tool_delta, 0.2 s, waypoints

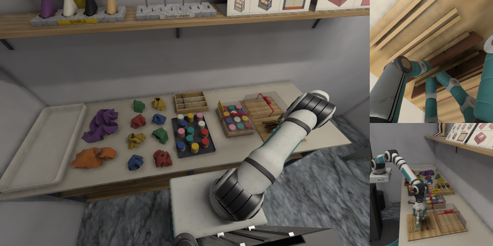R 688 783 542, 5 100 2, -18 -1 98, 16, tips 0 -16 146, 113 -37 129, 10 13 147, -10 13 147, -112 -36 129. Base. Camera 854, 0 81 59, 100 0 0

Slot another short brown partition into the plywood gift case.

R501500510500500500499t500500500i500500500m499499500r501499500l500501501 B500500500
